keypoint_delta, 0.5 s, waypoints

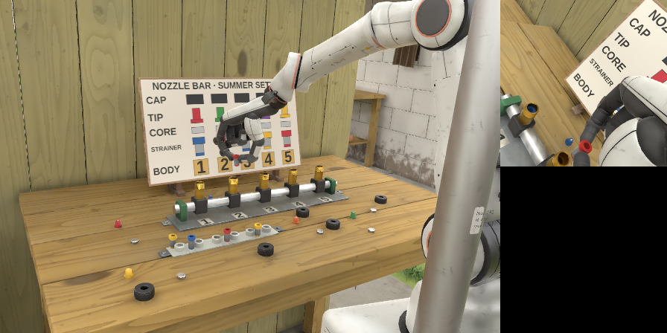R -21 323 1116, -6 100 3, -86 -7 51, 3, tips 25 48 154, 26 82 157, 9 64 89, -14 61 80, -31 59 73. Base. Camera 467, 1 29 96, 100 -5 0

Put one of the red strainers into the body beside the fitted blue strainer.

R496515501496500502504500498t501505498i501495498m500500500r500500500l501500500 B500500500
